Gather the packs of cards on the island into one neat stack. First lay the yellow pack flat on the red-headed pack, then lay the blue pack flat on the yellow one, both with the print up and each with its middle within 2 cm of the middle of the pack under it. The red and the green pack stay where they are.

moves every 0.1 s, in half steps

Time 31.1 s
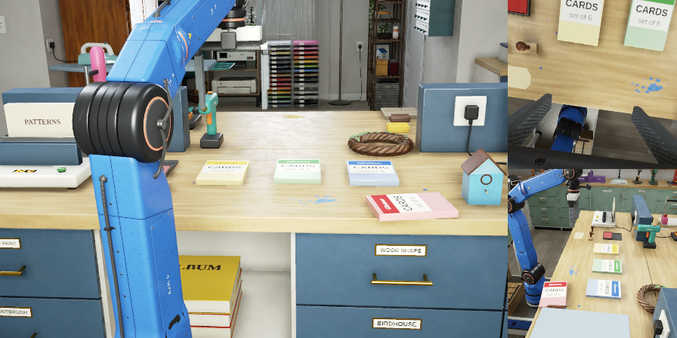C517 R485565571500600499600500490128

R498496498
R496500504
R493508515
R489522535
R485534558
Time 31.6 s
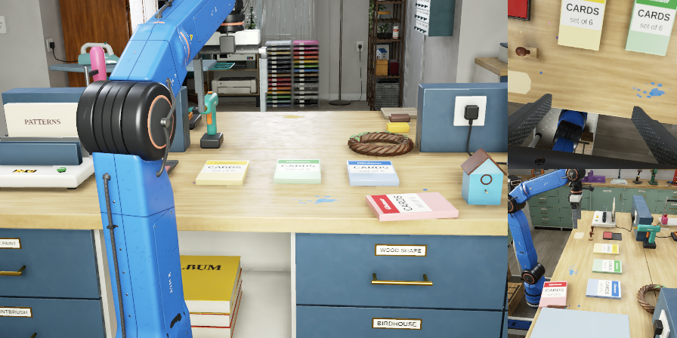C517 R484568576500600499600500490128

R483546578
R480554586
R479560590502500500500
R479562590
R478564588
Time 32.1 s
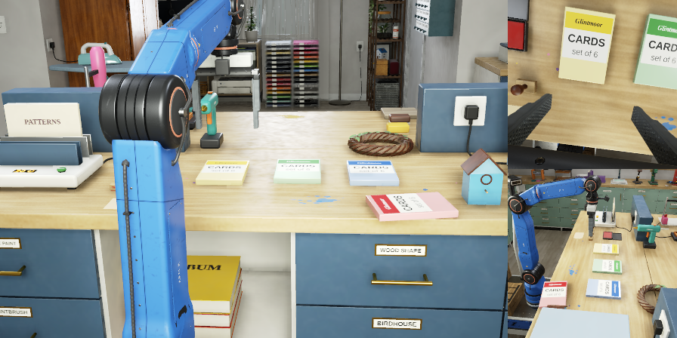C517 R479584599500600499600500490128

R478566586
R480568582
R481572576
R486568562
R488562545
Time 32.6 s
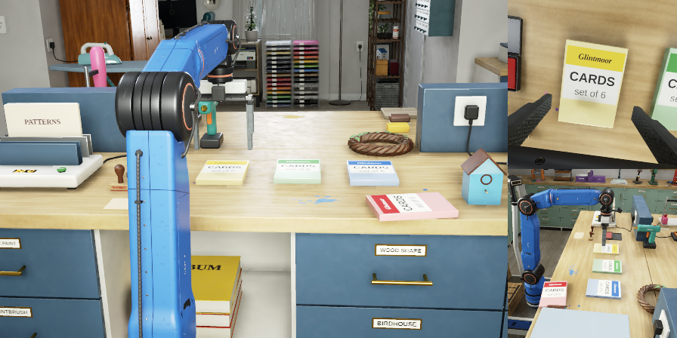C517 R475603618500600499599500490128

R493546527
R495532513
R498514502
hold
hold
hold
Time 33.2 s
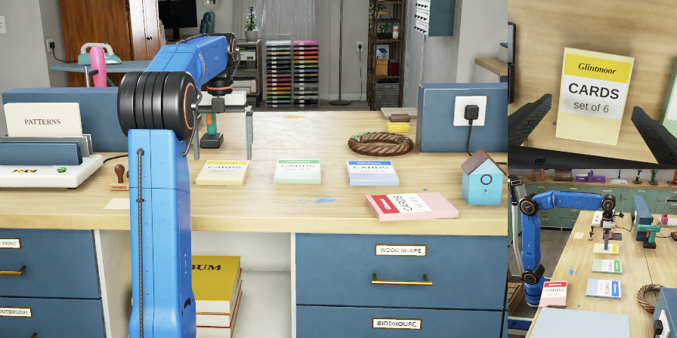C517 R474609621500600500600500490128

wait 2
R498494496
R498492496
hold
R498496498
hold
R498498498
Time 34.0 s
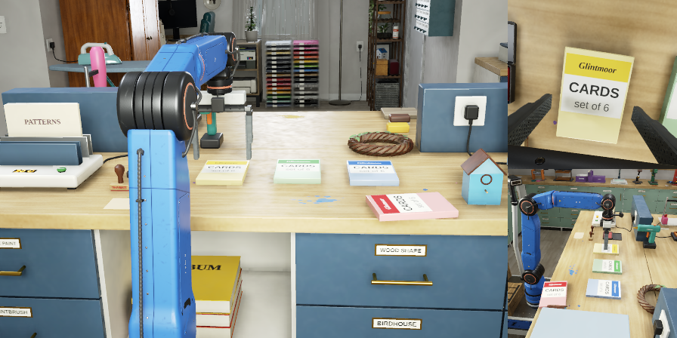C517 R474609621500600500600500490128

R498510500
R498524500
R500534500
R500534500
R498532498
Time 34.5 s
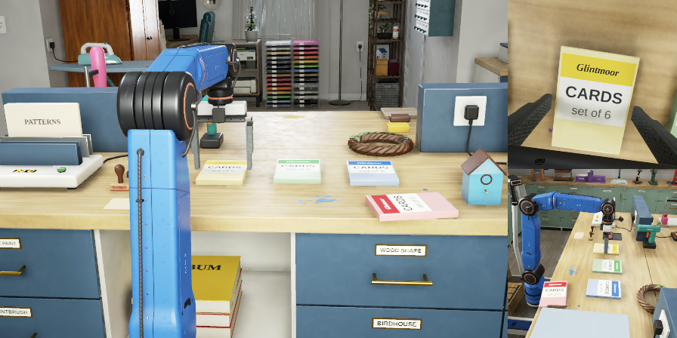C517 R474616621500600499600500490128

R498524498
R498512498
hold
hold
hold
R500496498502500500477
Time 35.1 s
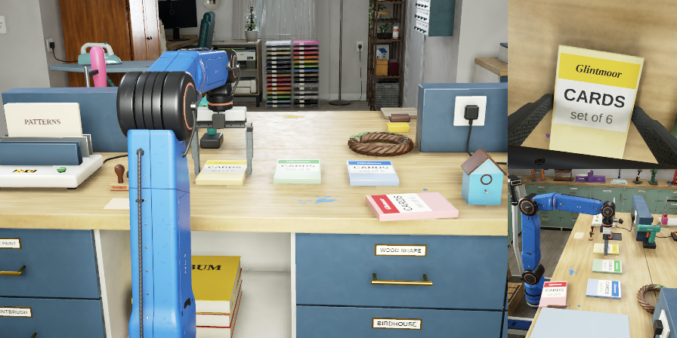C517 R474619621500600500600500490128

hold
hold
hold
hold
hold
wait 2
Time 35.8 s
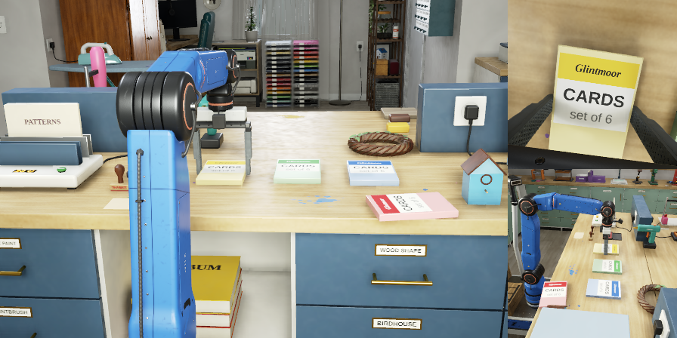C517 R474619621500600500600500490119

hold
hold
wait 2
R498476498
R498458498
R502450496
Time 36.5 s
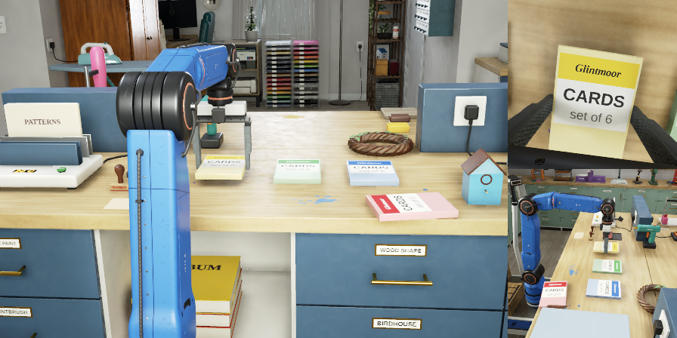C517 R474614621500600500600500490119

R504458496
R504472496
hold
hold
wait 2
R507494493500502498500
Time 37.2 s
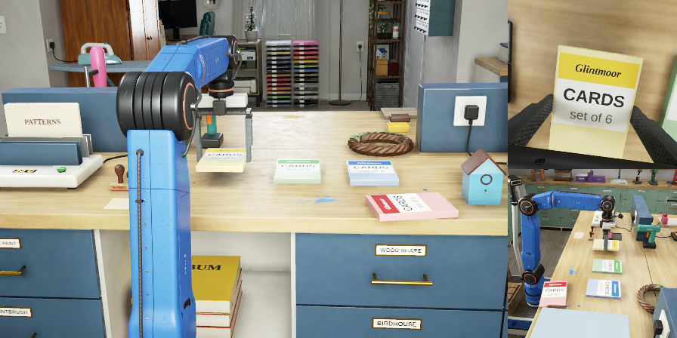C517 R475610620500600500599500490119

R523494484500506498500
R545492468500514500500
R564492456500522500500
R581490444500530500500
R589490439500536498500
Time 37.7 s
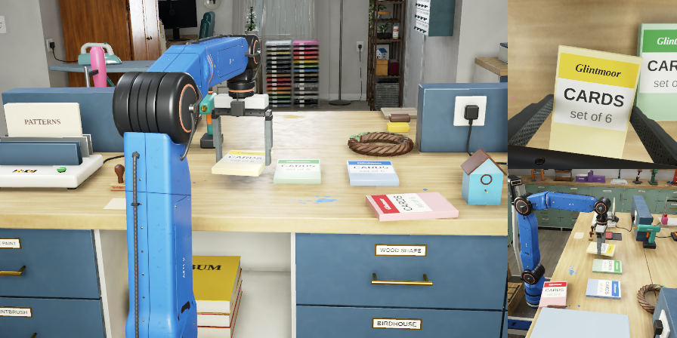C517 R491609611499600500596501472113

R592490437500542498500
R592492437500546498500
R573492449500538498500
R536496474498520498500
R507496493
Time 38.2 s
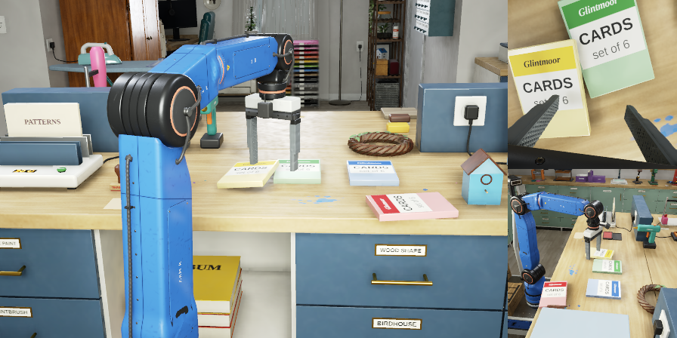C517 R507609600500600500584501446105

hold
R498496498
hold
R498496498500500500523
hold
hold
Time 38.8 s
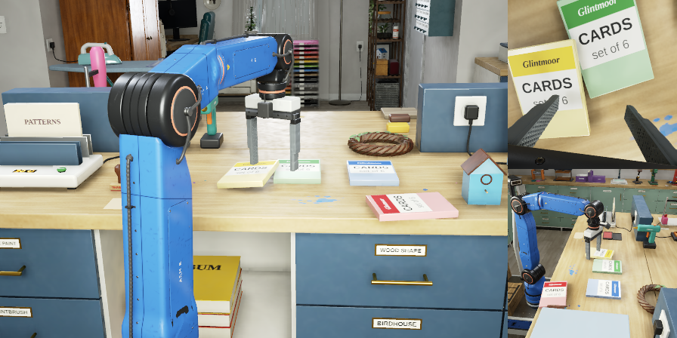C517 R508608599500600500584500446105

hold
hold
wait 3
R488496505500496498500
R477496512500490496500
R456496524499476492500
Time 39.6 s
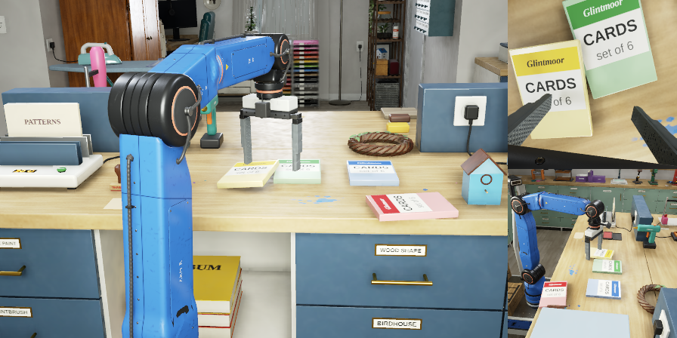C517 R505608601501600500586499449128

R443496534497464488500
R437498538497464488500
R445498533497472490500
R460496522499484494500
R473496513
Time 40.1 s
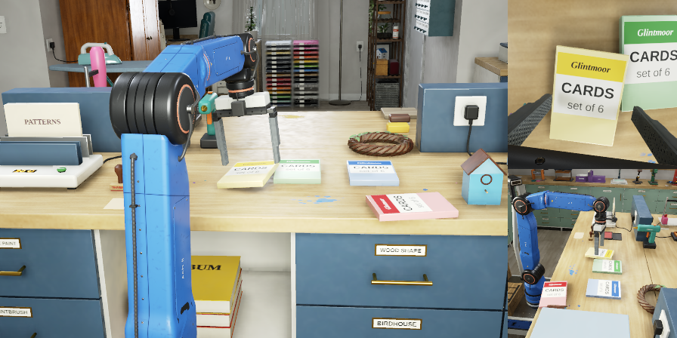C517 R492609609510599498595489472128

R486496505
hold
hold
hold
R500506498
R500518498498500498500
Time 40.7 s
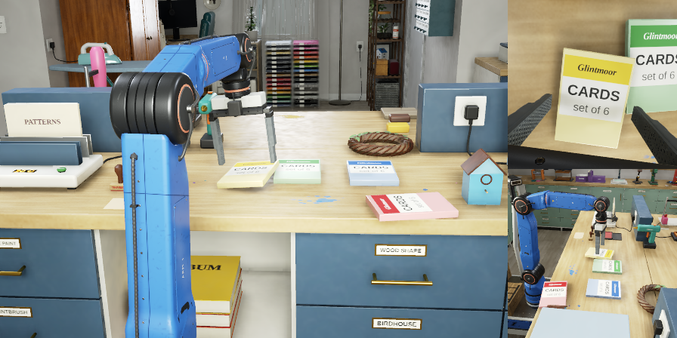C517 R491609610510599499596490473128

R502526498
R502526498
R502522498
R500516498
hold
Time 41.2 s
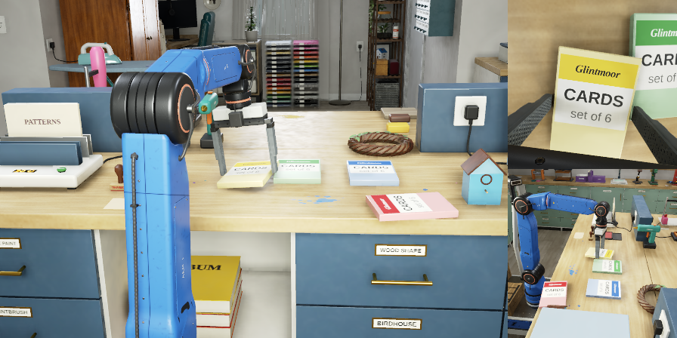C517 R492616610511599498596489473128

R498500498
hold
hold
R500496498500500500477
hold
hold
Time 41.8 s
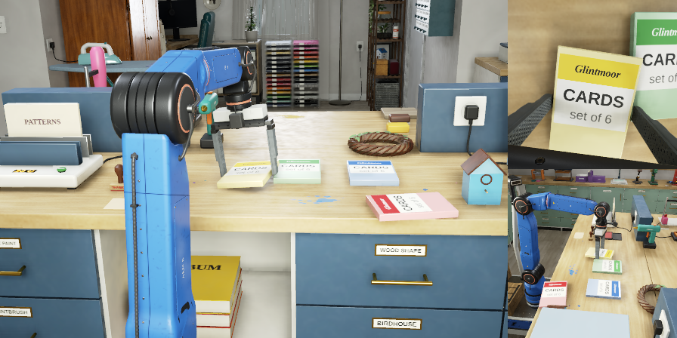C517 R492617610511599497596489473119

R498496498
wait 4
R498470498
R498446498
R502438496
R505448493
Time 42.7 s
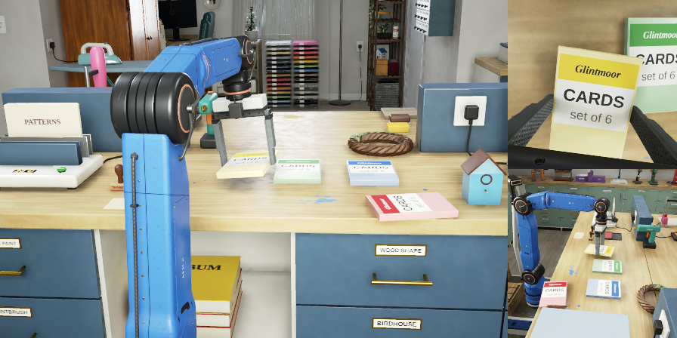C517 R492609610511599498596489473119

R504466496
hold
hold
hold
R509494489502502500500
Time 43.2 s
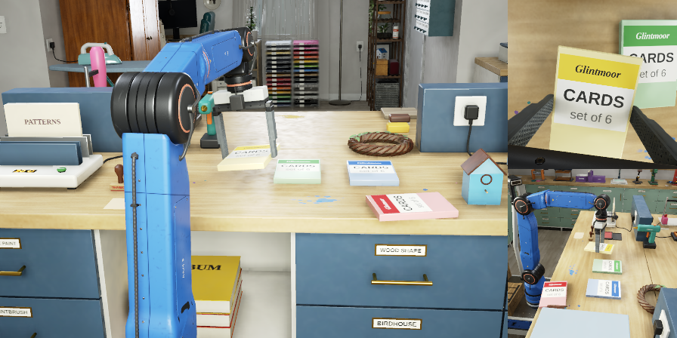C517 R493605609511599498596489473119

R526494479502506500500
R551492465502516500500
R572492451500526502500
R587490439502534502500
R594492437502542502500
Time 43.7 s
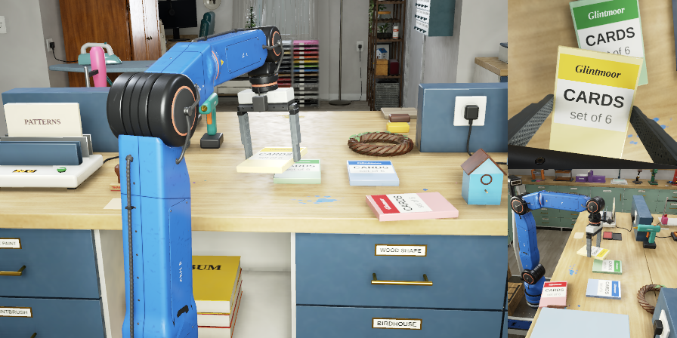C517 R509604598508600498588492453119

R598492434502548502500
R598494432502552502500
R598494432504554502500
R598494434504556502500
R598494434502556502500
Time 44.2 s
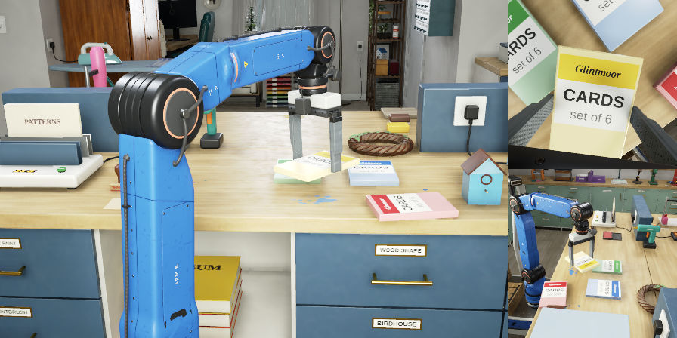C517 R535604582503600498557497418119

R598496434502554502500
R598496434502552502500
R600496436502548502500
R600496436502542502500
R600496434502536502500
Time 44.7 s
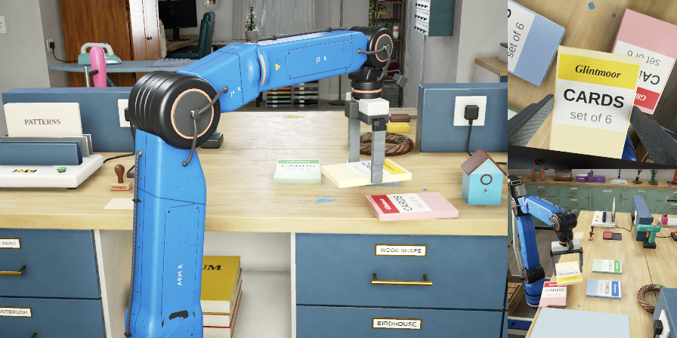C517 R561604565500600501519501402119

R598496434500526500500
R594502437500514498500
R579516448500506498500
R560530460
R532540479
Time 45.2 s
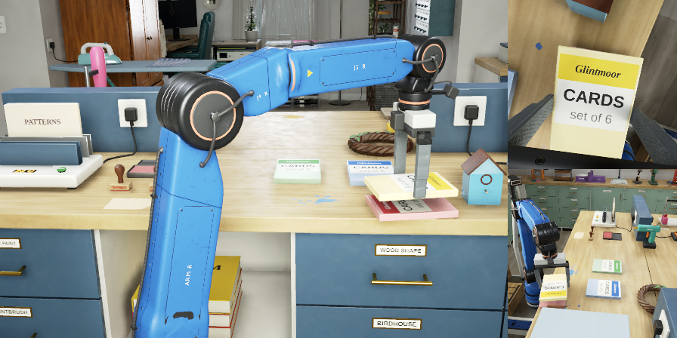C517 R582609552499600501509501400119

R511540491498500498500
R498530498
R498518500
hold
hold
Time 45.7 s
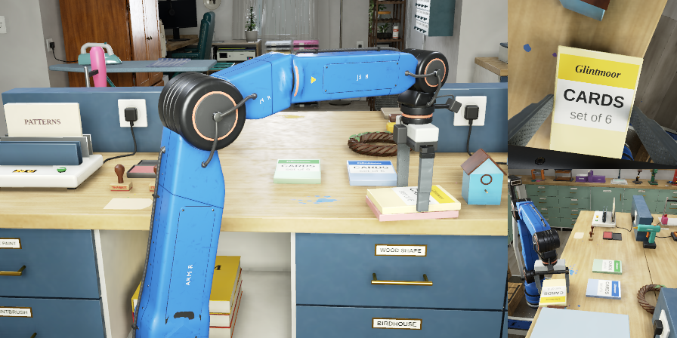C517 R582615552499600500509500400119

hold
R498500500502500498510
hold
hold
hold
hold
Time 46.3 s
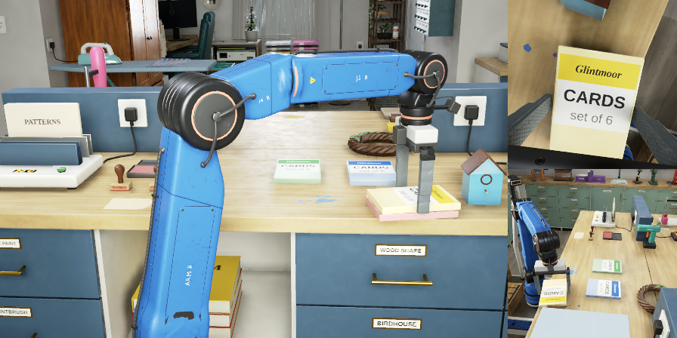C517 R582616552499600501509501400128

hold
hold
R500482498
R498468500
R497454508500502500500
R492450521500506500500
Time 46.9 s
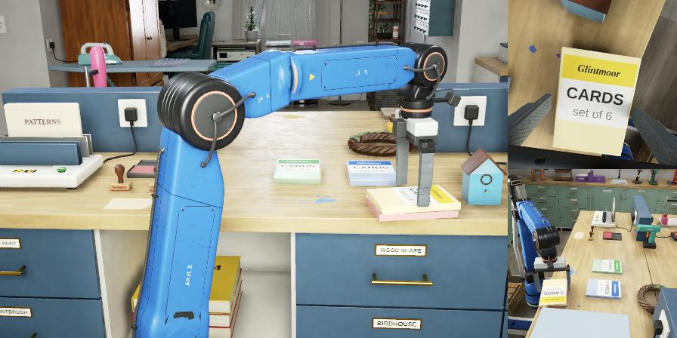C517 R582611553500600501508501400128

R489458547500526500500
R483470572500548500500
R482486582500560502500
R483492576502564502500
R484496568502566500500
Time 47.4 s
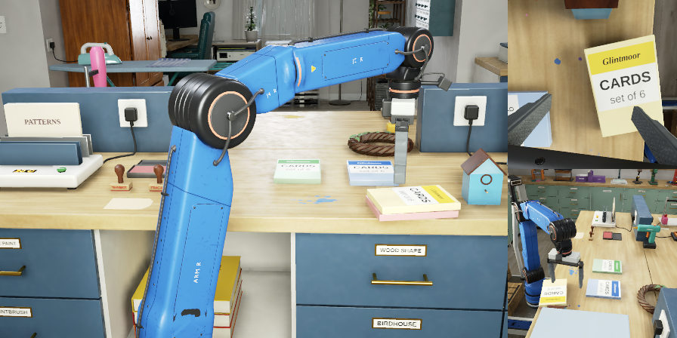C517 R579605569500600500469500405128

R484496564502566500500
R484496562502566500500
R486494562502566500500
R486496560502566500500
R486496560502566502500
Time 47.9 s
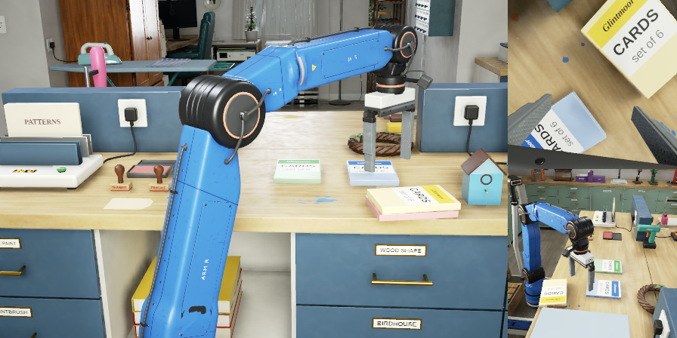C517 R575605586500600500421500439128

R486496562502566502500
R486496568502566500500
R483498572502566500500
R481504576500564500500
R484514568500550500500
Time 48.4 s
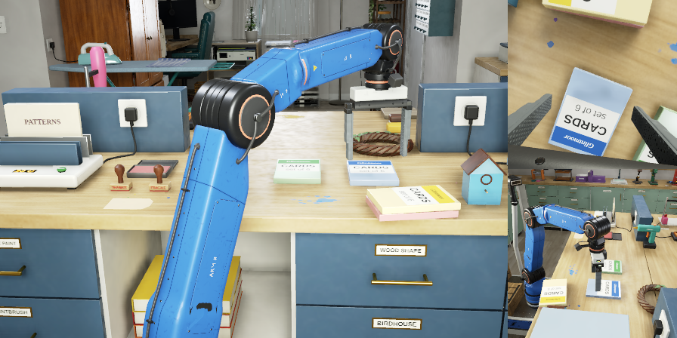C517 R572605604500600500400500494128

R487522555502534500500
R491522533502518500500
R493518515
R496508502
R498500498502500500500
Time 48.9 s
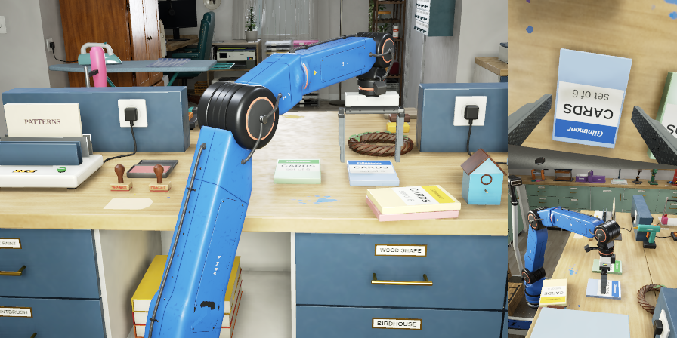C517 R570611612500600500401500510128

hold
hold
R504504498
R508516497
R506526497
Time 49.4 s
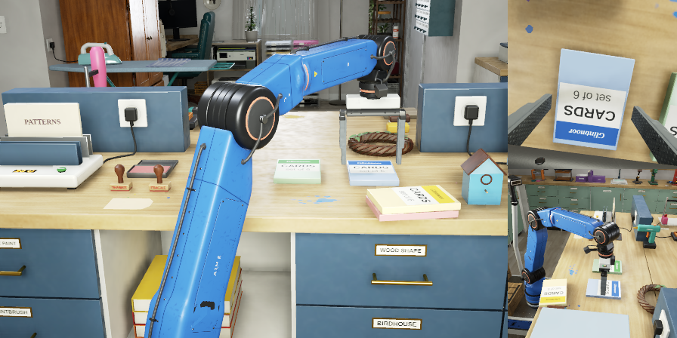C517 R571613612500600500401500510128

R500526498
R498522498
R498518498
R498508498
hold
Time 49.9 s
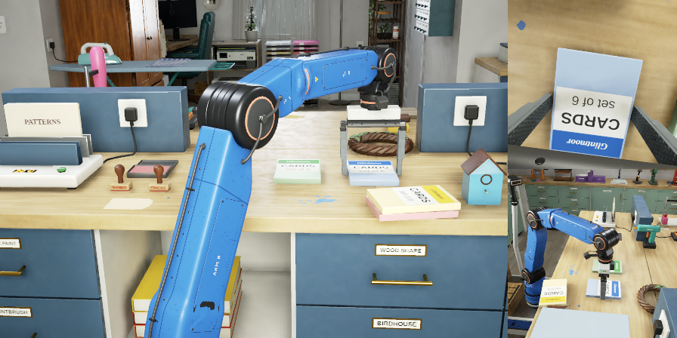C517 R571619612500600500401500510128

hold
hold
R498496498500500500477
hold
hold
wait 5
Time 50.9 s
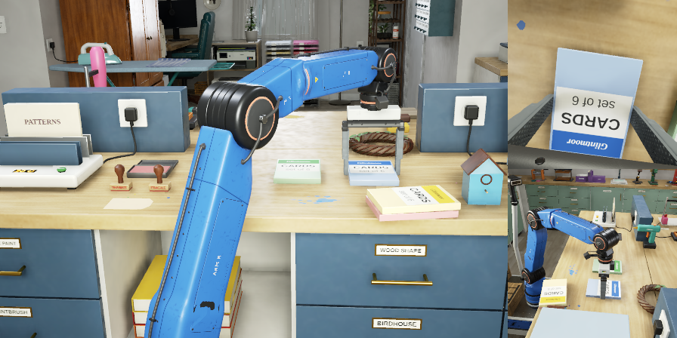C517 R571619612500600500401500510119

R500484498
R500470498
R498450498
R498440496
R497446494
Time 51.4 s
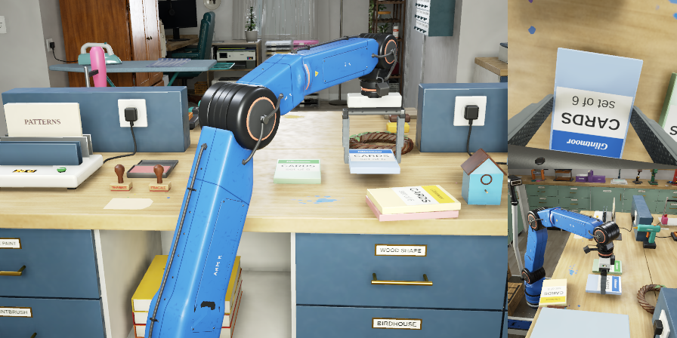C517 R572610612500600500401500510119

R499464492
R499480494
hold
hold
hold
R499494486500492500500
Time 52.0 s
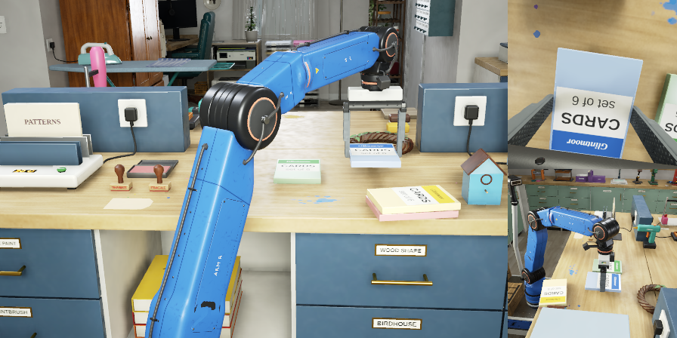C517 R572607611500600500400500510119

R503492472500482500500
R507486449500464500500
R510486435500448500500
R509486431500438500500
R510488435500434498500
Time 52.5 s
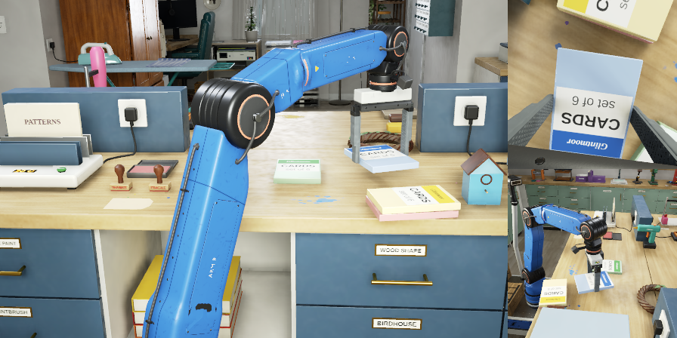C517 R574605597500600501405500469119

R510490441498434498500
R508490441498434498500
R509494443498434500500
R509492443500432500500
R507492443500432500500
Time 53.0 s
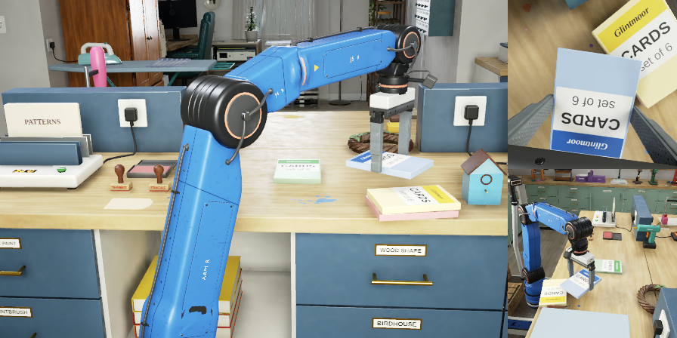C517 R577605583500600501439500420119

R506494441498434498500
R508494439498434498500
R510496437498434498500
R513496428500434500500
R512498418498438500500
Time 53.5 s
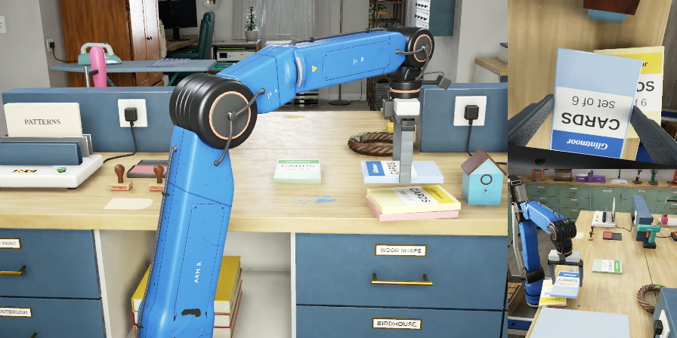C517 R580605566500600501494501400119

R514502416498458500500
R511512423498480498500
R507518445
R503522468
R501520488
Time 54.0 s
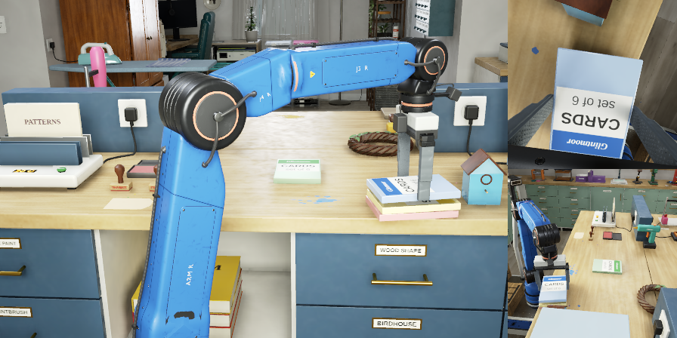C517 R583610552500600500508500400119

R499514494500500500500
hold
hold
hold
R498498500500500498510
hold
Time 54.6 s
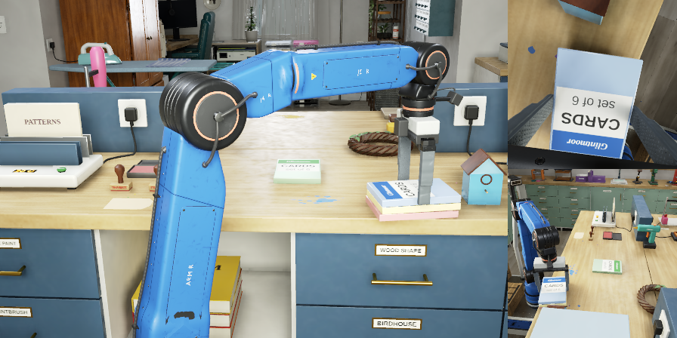C517 R583611552499600500509500400119

hold
hold
R498494498
R498480498
R498462498
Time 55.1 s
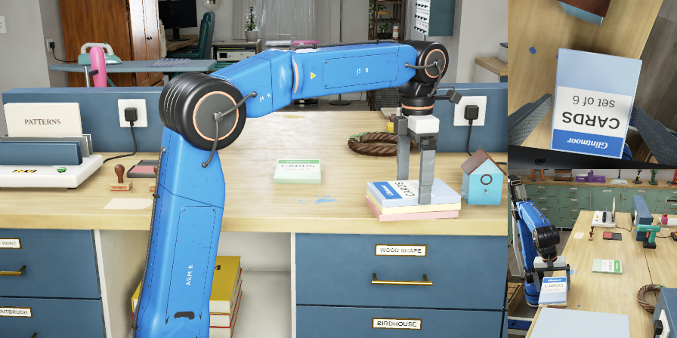C517 R583609552500600500509500400128

R498434498
R498412498
R498406496
R498416498
R500438498
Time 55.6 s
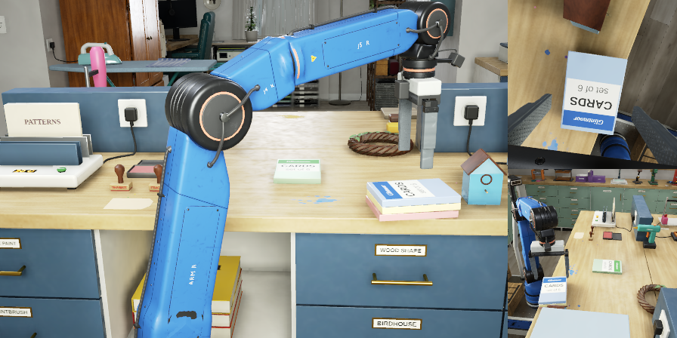C517 R583590552500600500509500400128

R498460498
R498480498
hold
hold
hold
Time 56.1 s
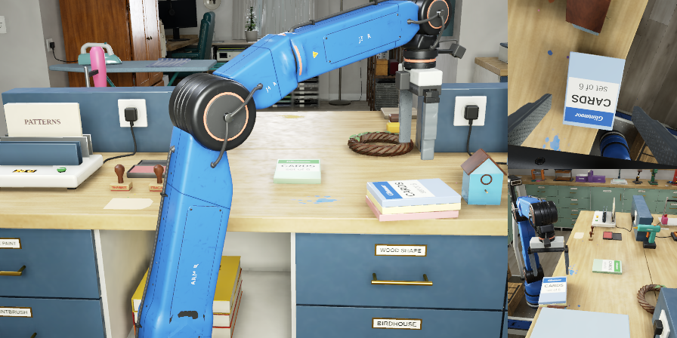C517 R583587552500600500509500400128

hold
hold
hold
hold
hold
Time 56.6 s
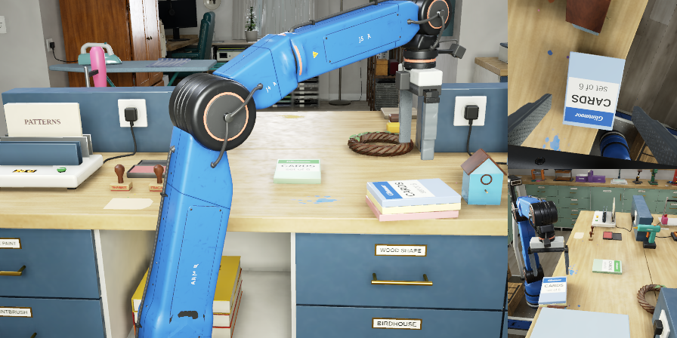C517 R583587552500600500509500400128

hold
hold
hold
hold
hold
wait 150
done
